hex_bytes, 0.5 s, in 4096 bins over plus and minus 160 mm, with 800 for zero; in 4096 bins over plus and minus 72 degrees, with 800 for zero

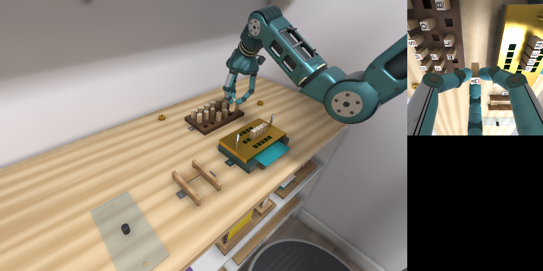R 109 331 608, -12 99 -9, 18 -7 -98, 13, tips 0 -14 153, 13 7 153, -13 8 152. Base. Camera 1261, 2 63 78, 100 -2 0

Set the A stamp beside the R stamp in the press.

923CDC843800800800FFA800800800800800800800800800800800800
